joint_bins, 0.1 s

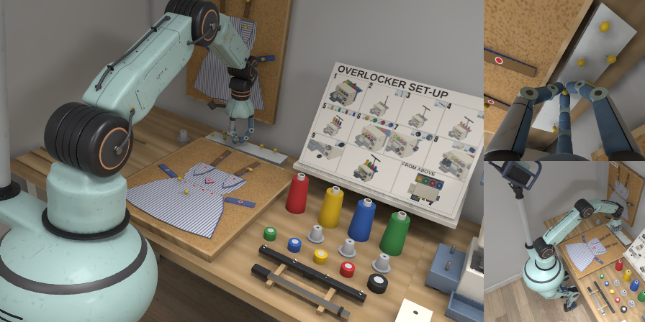R joints -4 49 69 -2 52 6, 612 35 26, 2 -2 -100, 100 -3 2, 7, tips 0 -10 146, 10 6 146, -11 7 146. Torso joints 262. Base. Camera -525 -574 668, 78 40 -49, 50 -86 9

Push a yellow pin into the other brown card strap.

128 127 128 128 129 128 0 128 128 128 128 128 128 128 128 128 128 128 128 128
